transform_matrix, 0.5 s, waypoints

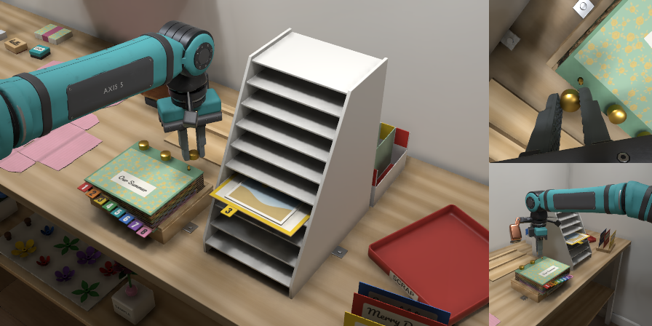R 841 -145 115, 0 0 -100, -73 68 0, 20. Base. Camera -3 -709 884, 69 37 -62, 46 -89 -2
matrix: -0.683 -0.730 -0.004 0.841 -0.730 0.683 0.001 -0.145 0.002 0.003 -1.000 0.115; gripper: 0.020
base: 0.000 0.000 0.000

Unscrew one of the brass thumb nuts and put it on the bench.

matrix: -0.902 -0.431 -0.002 0.892 -0.431 0.902 -0.001 -0.154 0.002 0.000 -1.000 0.079; gripper: 0.000
